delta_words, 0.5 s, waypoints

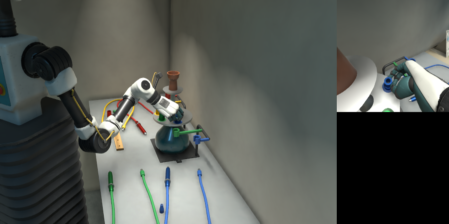R 45 700 1367, 32 84 44, 80 0 -60, 1, tips 9 40 121, 24 63 126, 5 50 120, -10 41 57, -21 41 52. Base. Camera 922, 0 44 90, 100 -1 0

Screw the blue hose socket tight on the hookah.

R right 2 away 4 cw 9 close 1t510528487i496479492m500493498r499502498l500501499
